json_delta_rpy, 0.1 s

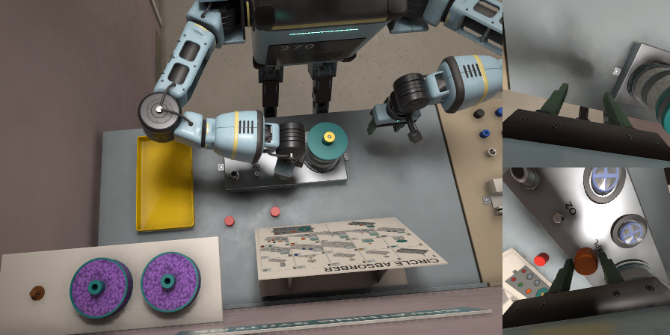R 406 -106 82, 1 0 -100, -94 35 -1, 48. L 328 181 131, 0 0 -100, 4 -100 0, 65. Base. Camera 736 -205 1133, -31 0 -95, 7 100 -2

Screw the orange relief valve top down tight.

{"right": {"position": {"x": -0.6, "y": 0.8, "z": 0.0}, "rotation": {"roll": 0.1, "pitch": 0.0, "yaw": -9.6}, "grip": 0.29}}
